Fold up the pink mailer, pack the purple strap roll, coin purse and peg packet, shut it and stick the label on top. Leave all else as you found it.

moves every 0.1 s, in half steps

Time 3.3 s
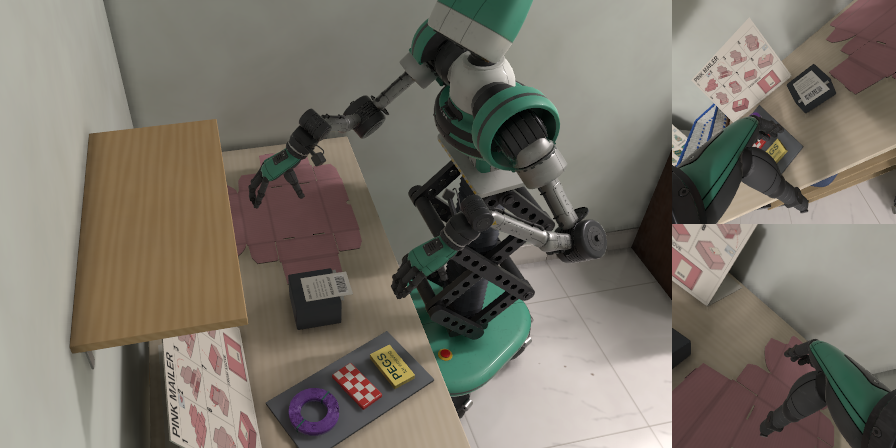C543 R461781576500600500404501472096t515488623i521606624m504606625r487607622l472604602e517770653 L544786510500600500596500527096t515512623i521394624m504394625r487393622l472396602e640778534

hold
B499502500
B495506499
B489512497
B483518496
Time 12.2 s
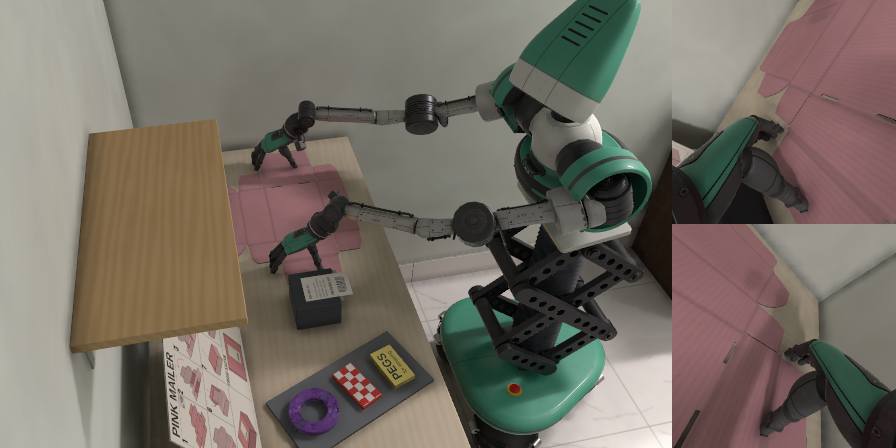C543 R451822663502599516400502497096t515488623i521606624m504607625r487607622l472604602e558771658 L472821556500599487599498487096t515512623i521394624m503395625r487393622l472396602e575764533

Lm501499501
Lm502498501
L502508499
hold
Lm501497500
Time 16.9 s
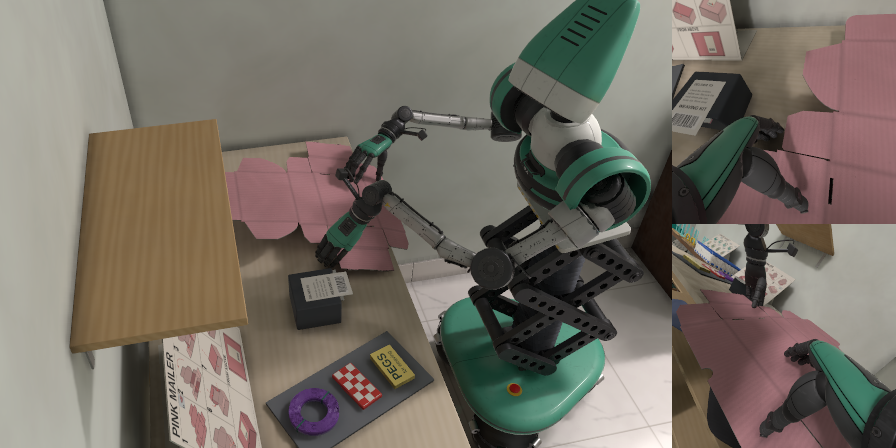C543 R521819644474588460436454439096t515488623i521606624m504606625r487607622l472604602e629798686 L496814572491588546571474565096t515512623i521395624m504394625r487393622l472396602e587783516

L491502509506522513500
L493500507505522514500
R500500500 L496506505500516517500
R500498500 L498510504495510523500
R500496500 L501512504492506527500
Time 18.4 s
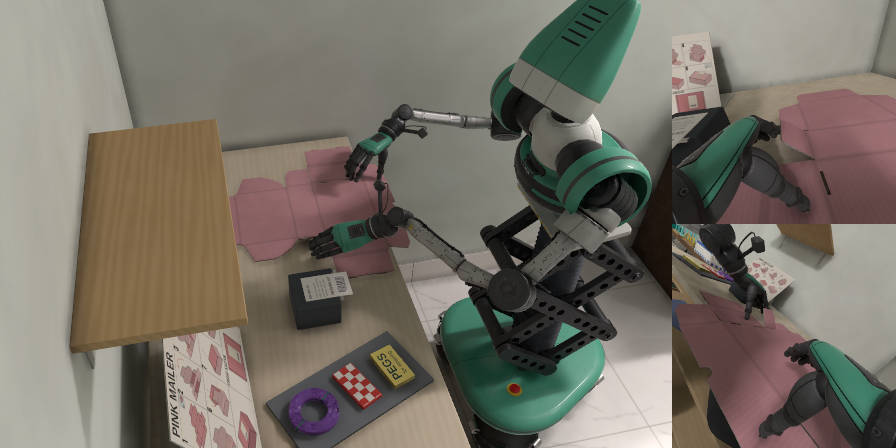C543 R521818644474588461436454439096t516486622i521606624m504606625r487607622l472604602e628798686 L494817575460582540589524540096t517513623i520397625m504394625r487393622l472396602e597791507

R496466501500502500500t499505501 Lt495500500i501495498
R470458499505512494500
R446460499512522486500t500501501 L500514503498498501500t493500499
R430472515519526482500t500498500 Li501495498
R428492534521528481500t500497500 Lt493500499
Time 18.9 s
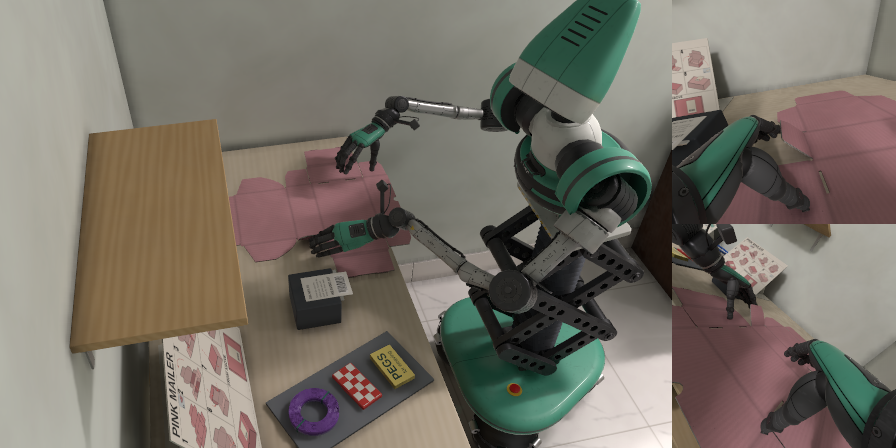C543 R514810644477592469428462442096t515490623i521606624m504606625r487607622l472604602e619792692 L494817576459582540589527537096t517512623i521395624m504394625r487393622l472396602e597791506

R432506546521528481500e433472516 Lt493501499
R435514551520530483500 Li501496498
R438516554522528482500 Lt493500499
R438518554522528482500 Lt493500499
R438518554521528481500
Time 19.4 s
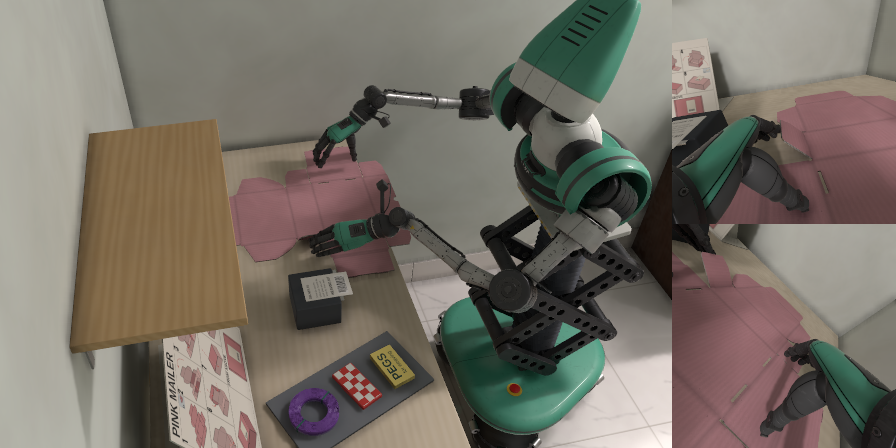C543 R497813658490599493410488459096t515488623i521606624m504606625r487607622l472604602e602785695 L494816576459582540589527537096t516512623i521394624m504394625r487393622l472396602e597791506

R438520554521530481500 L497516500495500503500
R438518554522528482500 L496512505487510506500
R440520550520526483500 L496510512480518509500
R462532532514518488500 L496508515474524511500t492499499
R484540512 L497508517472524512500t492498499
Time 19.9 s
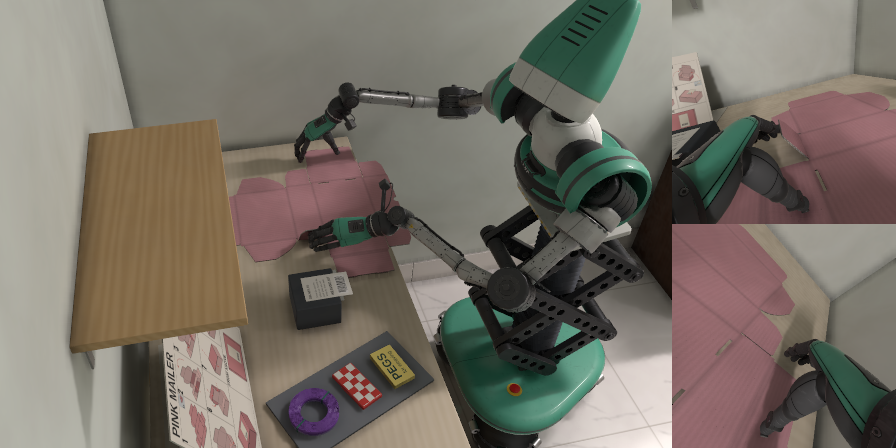C543 R484817671504600509402506479096t515488623i521606624m504606625r487607622l472604602e585781689 L494816578459583537591532527096t516512622i521394624m504394625r487393622l472396602e596789506

R497532500 L497510517471524511500t493496500e484480494
L499510516471526511500t491494500
L496512515473526510500t498496501i502496499
L495512513473528507500t495497500
L493514515475530503500t500498500
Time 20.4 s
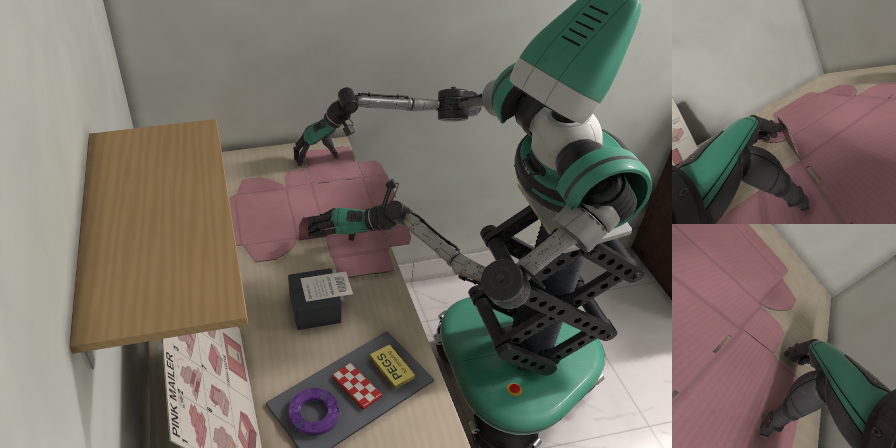C543 R483821671504599510402506481096t515488623i521606624m503606625r487607622l472604602e586782688 L494815583461589526591541496096t517510623i522392623m504394625r487393622l472396602e591782505

L493516515477532499500t495497500i501499500
Rm501501501 L493518515481532494500t494497500i500501500
L495520513481530491500i500502501
L494522512484528487500i500502501
Rm501501500 L493524510483528483500e469448519
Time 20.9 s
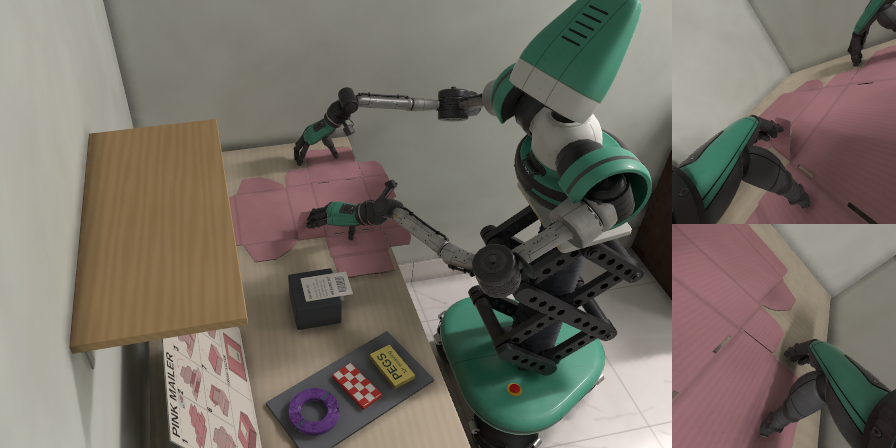C543 R483821672504599510402506481096t515488623i521606624m504606626r487607622l472604602e586782688 L494816587474595520589531466096t519509623i521393624m504394625r487393622l472396602e584772506

L491526509484524477500i500501500
L491526504485520476500
L493520500491512484500
R500508497m501502500 L497510495i500501501
L499482481
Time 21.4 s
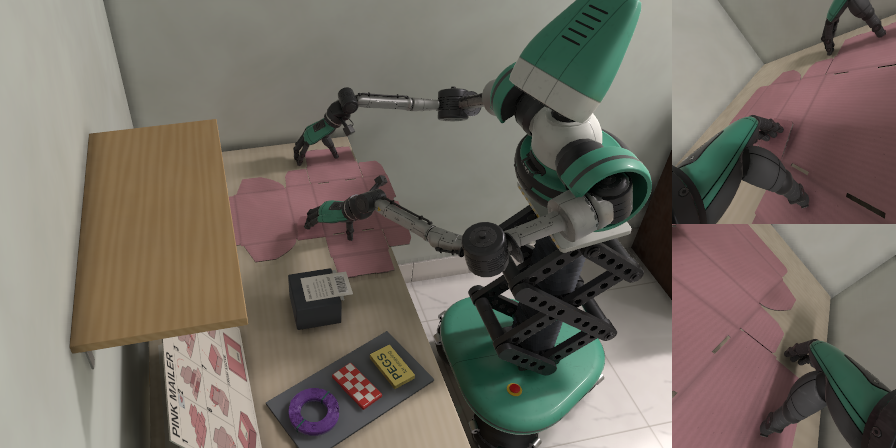C543 R483821672504599510402506481096t515488623i521606624m504605625r487607622l472604602e586782688 L494819589492599514587513452096t518508623i521394624m504393625r487393622l472396602e578763512

L503452466
L506428449t499502500e510466441
L513430442t502504501e515464438
Rm500503500 L509454457t501504500
L502480482t499503500
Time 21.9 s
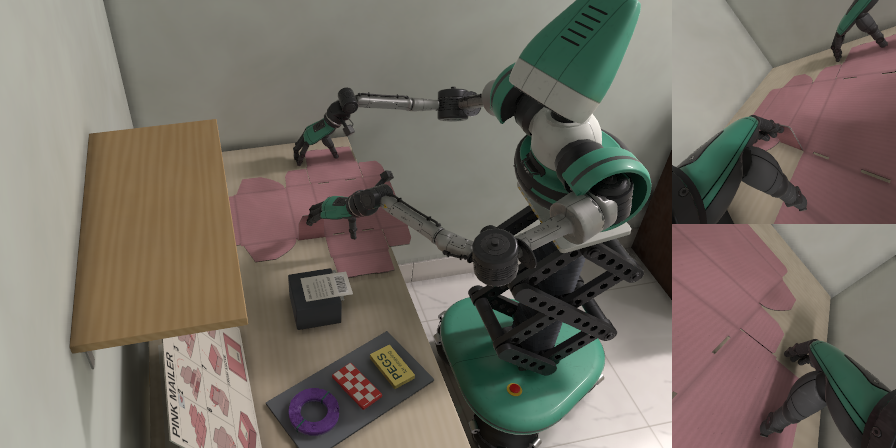C543 R483821671504599511402506481096t515488623i521606624m504606625r487607622l472604602e586782688 L496805578491599514587515452096t514511623i521395624m504394625r487393622l472396602e581757500

Lt501502500
Rm501503500
hold
hold
hold
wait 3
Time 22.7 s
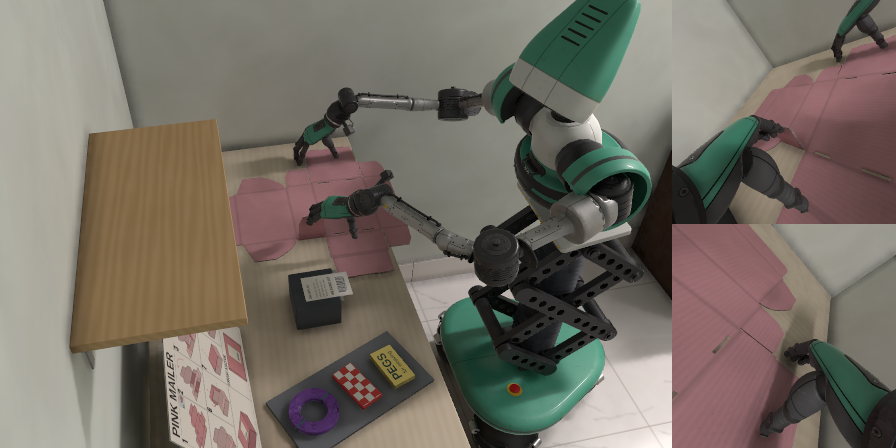C543 R483821672504599510402506481096t515488623i521606624m504606625r487607622l472604602e586782688 L496805578491599514587514452096t515512623i521394624m504394625r487393622l472396602e581757500

hold
hold
Rm500504500 Li499500500
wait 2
R517506490 L507480478
R529506482 L519462457501500502500i501500500
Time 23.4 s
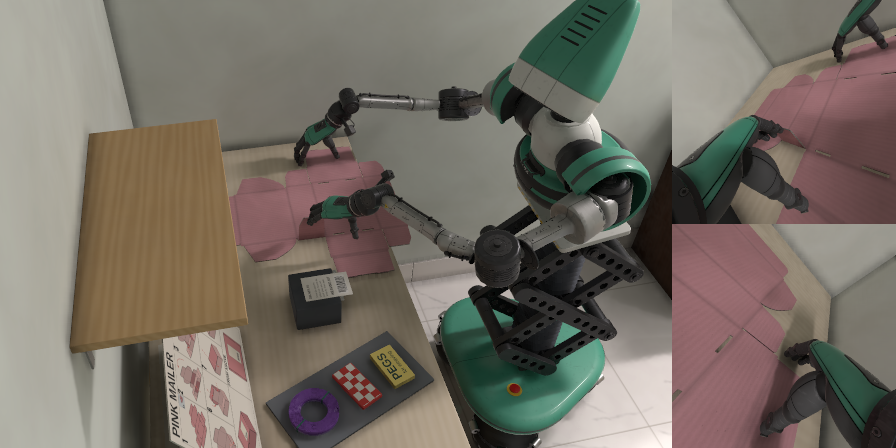C543 R485821671504599510402506481096t515488623i521606624m503611625r487607622l472604602e587782689 L497803576491599514587514452096t515512623i520394624m504394625r487393622l472396602e582757499

R527504476m501500500 L549466451504496509500
R516504471 L581488462509492516500
R511504463m502495501 L600506475511490519500
R509504454m502495501 L603514490514488520500
R510504441m502495501 L599526511514488520500
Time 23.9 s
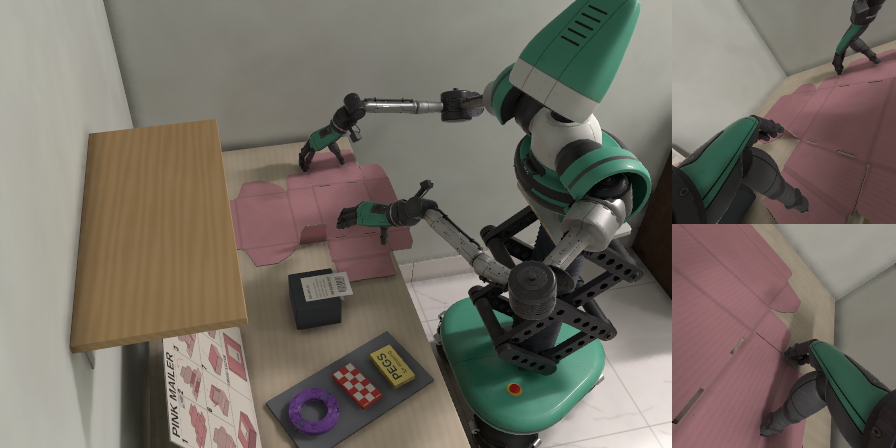C543 R488821663504599511402506481096t515488623i521606624m504609625r487607622l472604602e589784689 L517801569475595520587531461096t515512623i521394624m504394625r487393622l472396602e597761480

R511504433m502495501 L594534529512490521500e555564481
R512504428499498498500 L587540544512490521500e544572500
R512504428m501497501 L578540548511490519500e538574512
R511504436 L549526534509494513500
R509504444m501498501 L519510516
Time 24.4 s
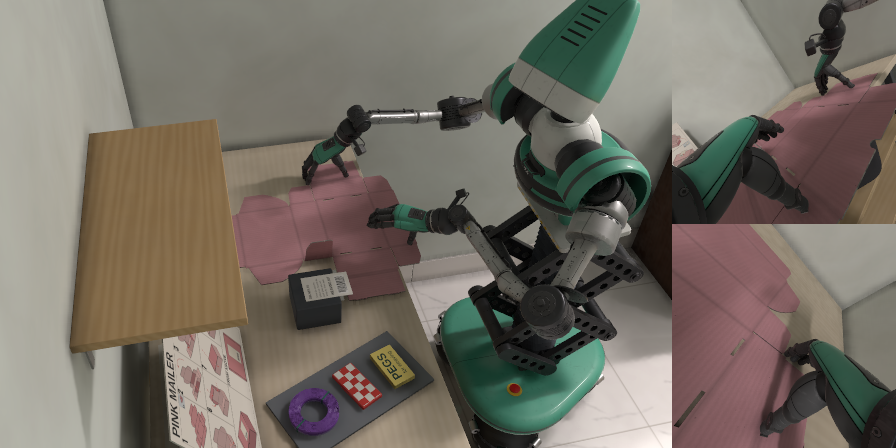C543 R491821647504599510402506481096t515488623i521606624m504605625r487607622l472604602e587788684 L534809578459588526583547471096t515512623i522394624m504394625r487393622l472396602e608777480

R507506458
R506506471m501499501
R506506484
Rm501500500
R502506496
hold
Rm501500500
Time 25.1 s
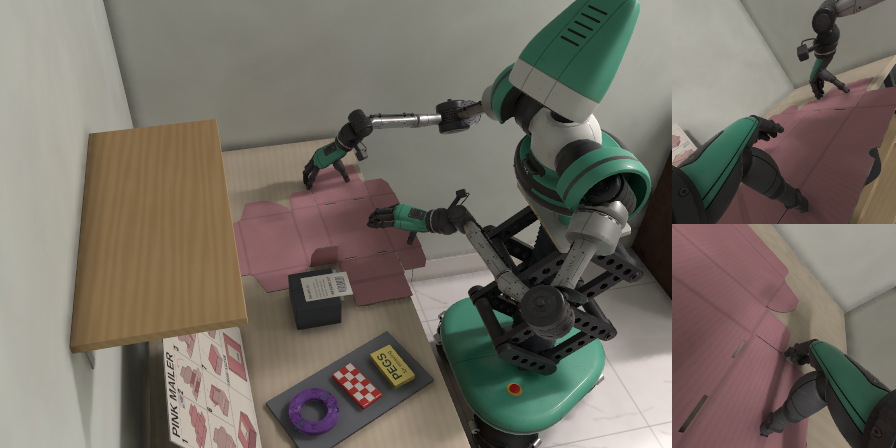C543 R491821642504599510402506481096t515488623i521606624m504605625r487607622l472604602e586789682 L534809578459588526583547470096t515512623i522394624m504394625r487393622l472396602e608778480

hold
Rm501501500
L500498500
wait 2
Rm502501500
Ri500499500m502502500
Ri500498500
Ri500497501
Ri500495501
Rm500501500
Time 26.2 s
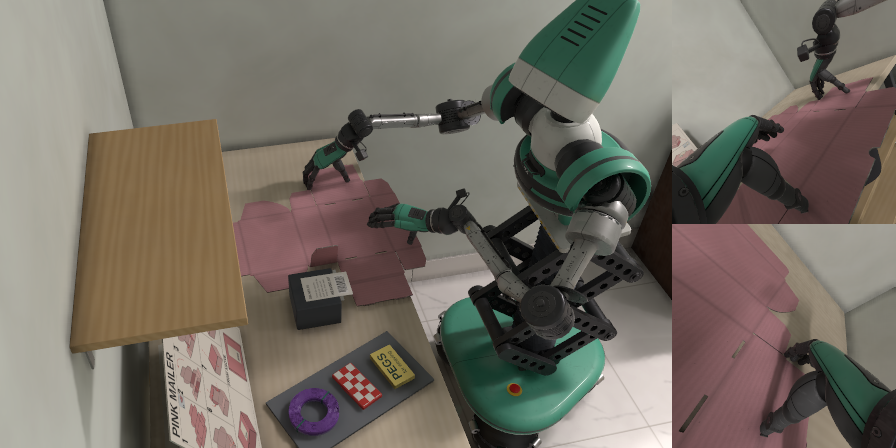C543 R491821642504599510402506481096t515488623i521604624m505606625r487607622l472604602e586789682 L534809578459588526583547470096t515512623i522394624m504394625r487393622l472396602e608778480

Ri500494502
Ri500495502
R503506498500498497500i500494502
Ri500493501
hold
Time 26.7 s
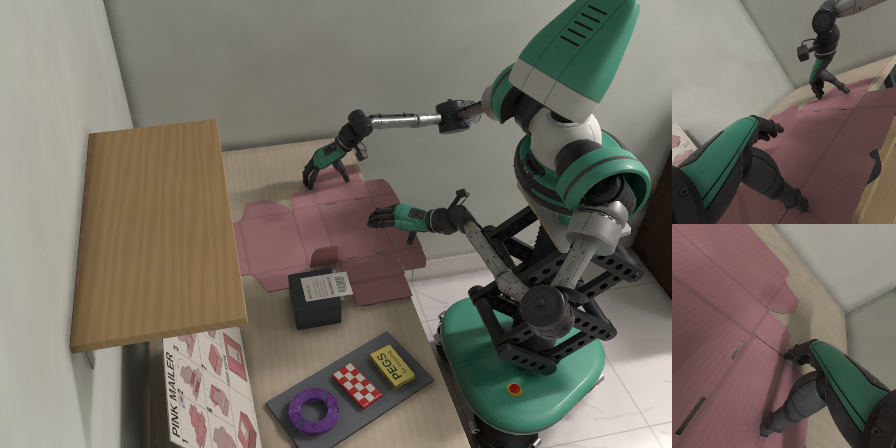C543 R491821642504599510402506480096t515488623i520600626m505607625r487607622l472604602e586789682 L534809578459588526583547470096t515512623i522394624m504394625r487393622l472396602e608778480

Ri501494501m500501500
Ri501493502
Ri501492502m499500500
Ri501492502
Ri501494501
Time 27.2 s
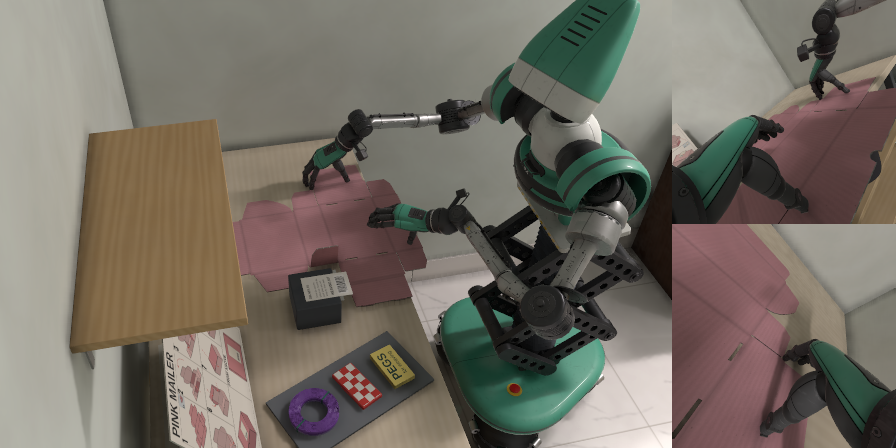C543 R491821642504599510402506480096t515488623i520597626m504607625r487607622l472604602e586789682 L534809578459588526583547470096t515512623i522394624m504394625r487393622l472396602e608778480

Rm500499500
hold
Ri501495501
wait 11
Ri501495501
hold
L503500500
L516502513
L532504528
L542506542
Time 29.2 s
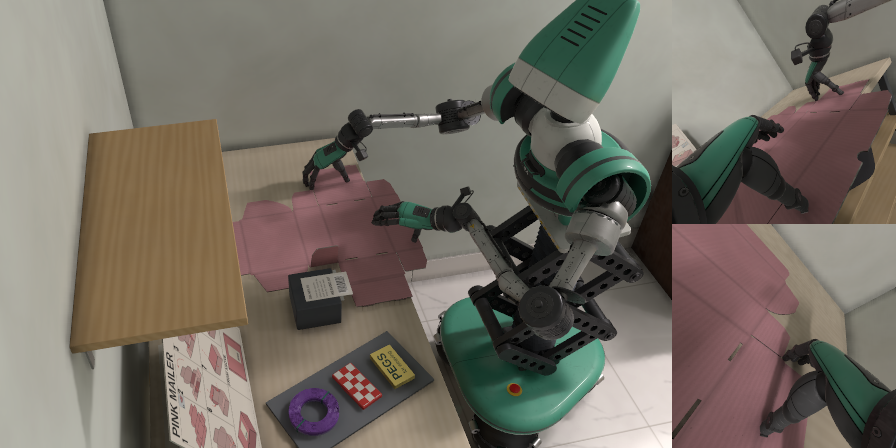C543 R491821642504599510402506480096t515488623i521597626m504606625r487607622l472604602e586789682 L537809581459588526583547470096t515512623i522394624m504394625r487393622l472396602e608779481

L542510542
L536526531e501524519
Ri501496501 L525540514
L500532500
L479514495
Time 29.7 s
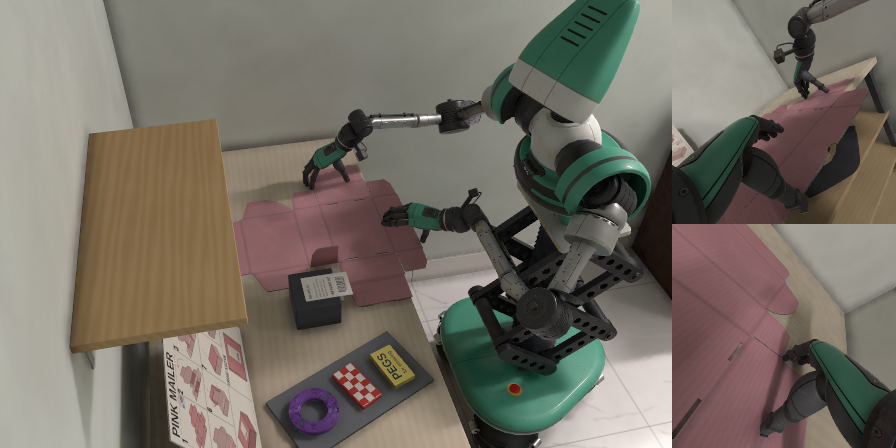C543 R491821642504599510402506480096t515488623i521597626m504606625r487607622l472604602e586789682 L543815587459588526583547470096t515513623i522394624m504394625r487393622l472396602e609785485

Ri501497501 L470502492
L473498492
Ri501498500 L485488496
L495476496
Ri501499500 L482470481
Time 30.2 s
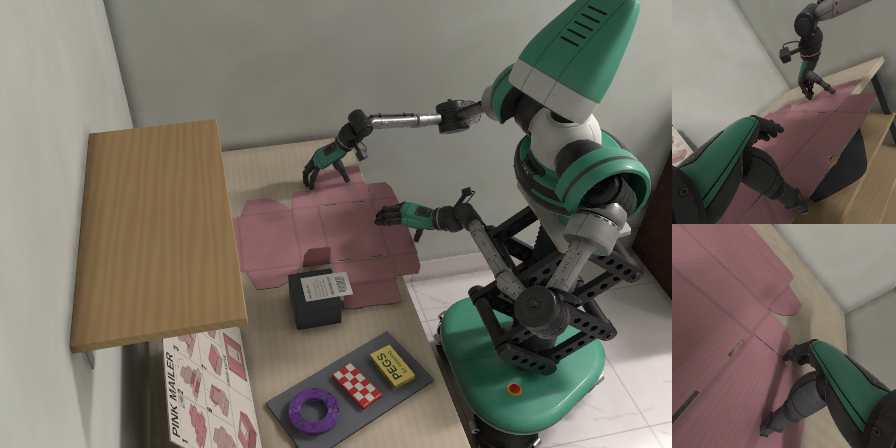C543 R491821642504599510402506480096t515488623i521597626m504606625r487607622l472604602e586789682 L539813586459588526583547470096t515513623i522394624m504394625r487393622l472396602e608783485

Ri501497501 L461472462e494466477
R502506499i501496501 L461482466e496470481
Ri501497501 Le499486491
Ri501499500
Ri501499500
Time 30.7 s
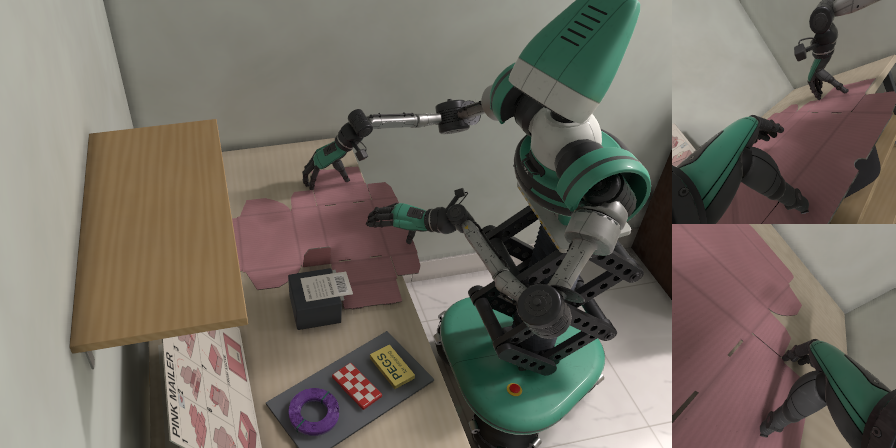C543 R491821642504599510402506480096t515488623i521597626m504606625r487607622l472604602e586789682 L533810580459588526583547470096t515513623i522394624m504394625r487393622l472396602e607778481

Ri501500500
L500500500
hold
Ri501499500
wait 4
Ri500499500
hold
Ri500498501
hold
Ri500497501
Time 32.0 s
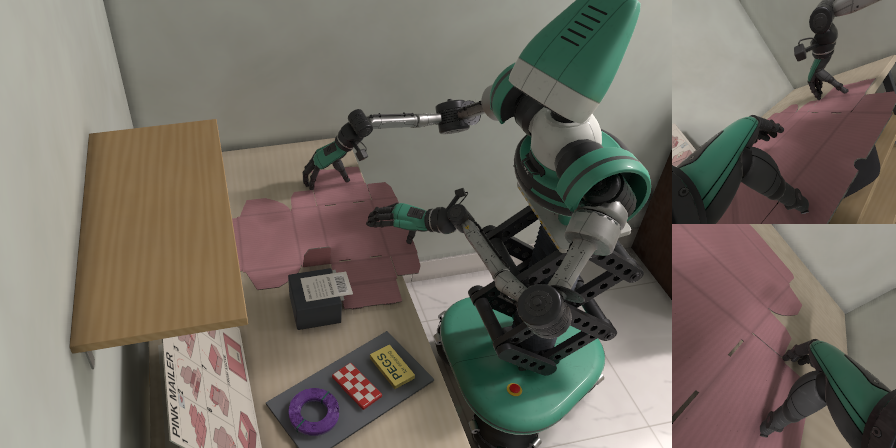C543 R491821642504599510402506480096t515488623i521597626m504606625r487607622l472604602e586789682 L533810580459588526583547470096t515513623i522394624m504394625r487393622l472396602e607779481

hold
Ri501498500
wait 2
Ri501497501
Ri500496501
hold
Ri500498500
hold
Ri501499500
hold
Ri501498501
hold
Ri500497501
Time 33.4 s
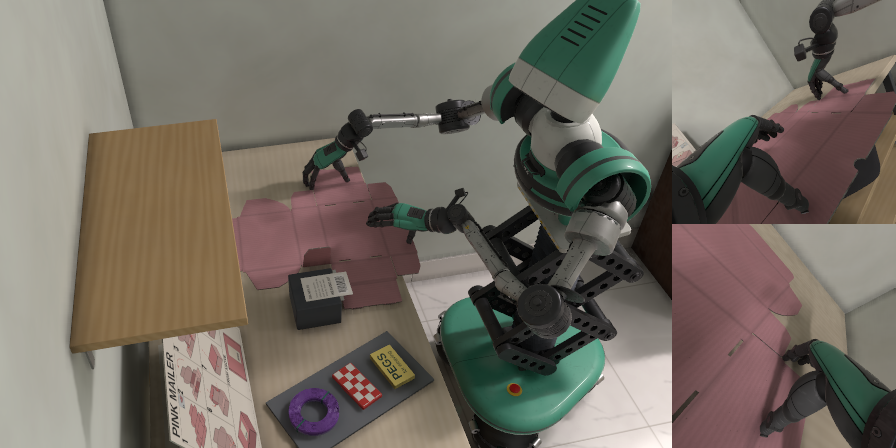C543 R491821642504599510402506480096t515488623i521597626m504606625r487607622l472604602e586789682 L533810580459588526583547470096t515513623i522394624m504394625r487393622l472396602e607779481

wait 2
Ri501498500
Ri501499500
hold
R501504504495504496500 L502500496500502500500
R495498513485516493500 L506502488500506500500
R489492523479528491500 L508504484500506500500
R485486523476532490500i499500500 L506502491500504500500
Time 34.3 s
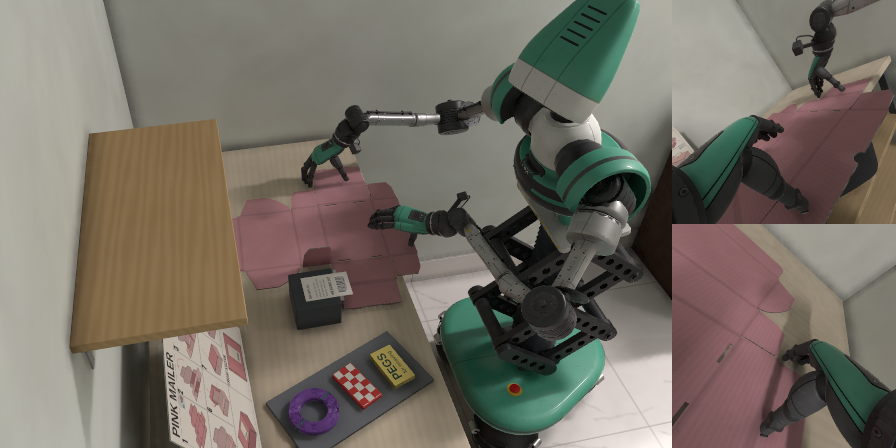C543 R490820644508600502401508489096t515488623i522596626m504606625r487607622l472604602e585789681 L534810578460588527582547468096t515513623i522394624m504394625r487393622l472396602e609777479

R486482515474532491500i500507499
R487478502475530493500i500509498
R490480493475530493500
R491482484475532493500i500503499
R493486480475532493500
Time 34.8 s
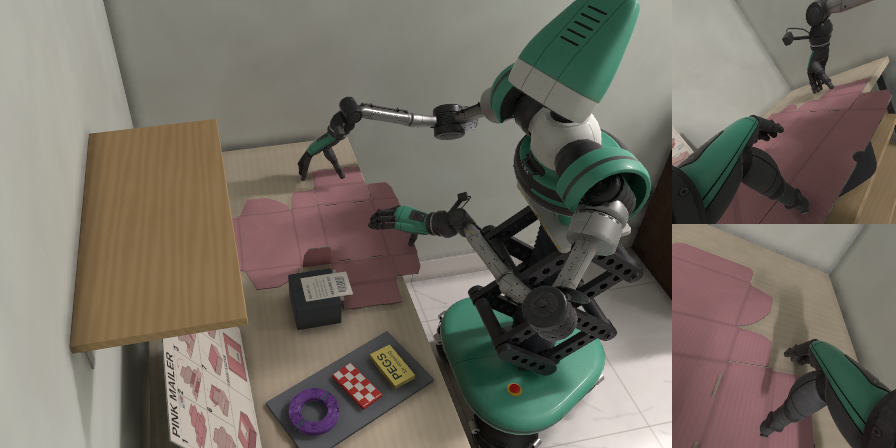C543 R487815642512596474403517517096t515488623i521605624m504606625r487607622l472604602e582790677 L535810578460588527582547467096t515513623i522394624m504394625r487393622l472396602e609777479

R493486480475532493500
R495488479477530492500 L500508500
R495488479477530492500 L500520500
R497496482482524496500 L499528498
R499512491490514497500 L499526498
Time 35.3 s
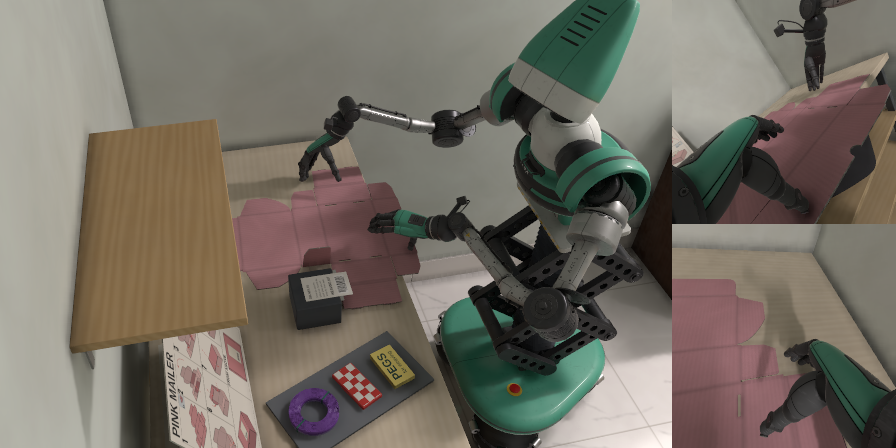C543 R486813637509589456410527535096t515488623i521605624m504606625r487607622l472604602e581793672 L535813578460588527582547468096t515513623i522394624m504394625r487393622l472396602e610779479

R500518497497504500500 L497524500
R501512502 L497524500
R499504498498494504500 L497520500
R497502495495486506500
R496502491491480509500
